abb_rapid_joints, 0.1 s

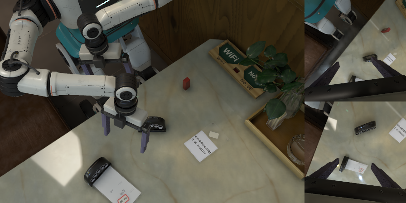R joints 109 32 -111 92 -87 87 -59, 520 -218 153, 10 -24 -97, 90 44 -2, 128. L joints 109 -12 -90 91 -80 89 -120, 333 -134 203, 16 2 -99, 66 74 12, 128. Torso joints 271. Base. Camera 957 -344 1216, -41 23 -88, 59 80 -6
T_ROB_R: MoveAbsJ [108.8,31.9,-111.4,91.9,-86.7,86.9,-59.5], vmax, fine, tool0;
T_ROB_R: g_MoveTo 128.0;
T_ROB_L: MoveAbsJ [109.1,-11.6,-90.2,90.9,-80.3,88.6,-119.6], vmax, fine, tool0;
T_ROB_L: g_MoveTo 128.0;
Set_torso [271.2];
Set_base [0.0,0.0,0.0];

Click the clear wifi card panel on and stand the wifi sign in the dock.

T_ROB_R: MoveAbsJ [105.1,23.8,-111.6,80.3,-84.7,87.4,-45.7], vmax, fine, tool0;
T_ROB_L: MoveAbsJ [100.9,-11.7,-93.4,90.4,-90.1,78.6,-126.9], vmax, fine, tool0;
Set_torso [272.7];
